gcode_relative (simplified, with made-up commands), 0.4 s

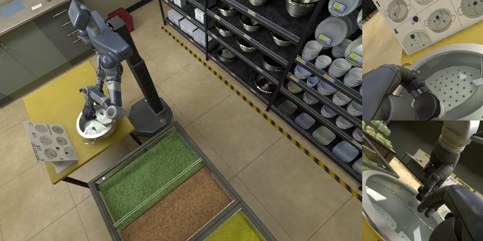R 306 75 907, 41 41 -81, 56 59 58, 61, tips 13 5 124, 24 81 125, 6 81 126, -10 40 66, -21 39 59. L 414 171 931, 0 0 -100, -95 -32 0, 41, tips 22 -20 125, 24 -77 126, 5 -76 125, -10 -42 56, -22 -41 51. Base. Camera 159 1300 2163, -18 -45 -88, -80 59 -13

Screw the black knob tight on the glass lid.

T1 G91 G1 X-33.5 Y-41.0 Z-7.6 A-1.4 B-0.8 C-1.0 S54.4
T1 M100 (thumb) 1.7 12.2 1.3
T2 G91 G1 X-0.2 Y-0.7 Z0.6 A0.2 B-0.1 C5.0 S56.4
T2 M100 (thumb) -5.6 8.2 0.2
T2 M100 (index) -0.5 -2.9 0.1
T2 M100 (middle) 0.8 -4.8 0.1
T2 M100 (ring) 0.7 4.0 4.5
T2 M100 (little) -0.6 0.4 2.6
